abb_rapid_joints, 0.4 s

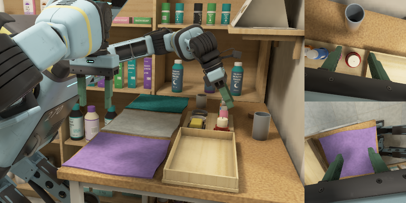R joints 148 51 -74 134 -55 103 0, 323 -201 182, -1 -1 -100, -100 1 1, 57. L joints 141 26 -96 86 -100 76 60, 667 112 124, 48 -3 -88, -4 -100 1, 59. Torso joints 272. Base. Camera 620 -892 397, -20 94 -27, 98 22 2
T_ROB_R: MoveAbsJ [148.5,51.4,-74.3,134.1,-54.6,103.3,-0.4], vmax, fine, tool0;
T_ROB_R: g_MoveTo 56.5;
T_ROB_L: MoveAbsJ [141.1,25.6,-96.1,86.0,-100.1,76.2,60.4], vmax, fine, tool0;
T_ROB_L: g_MoveTo 59.0;
Set_torso [272.0];
Set_base [0.0,0.0,0.0];

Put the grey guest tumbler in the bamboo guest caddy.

T_ROB_R: MoveAbsJ [148.5,51.3,-74.3,134.1,-54.6,103.3,-0.4], vmax, fine, tool0;
T_ROB_L: MoveAbsJ [139.1,28.5,-96.5,86.2,-109.3,66.5,56.7], vmax, fine, tool0;
T_ROB_L: g_MoveTo 76.0;
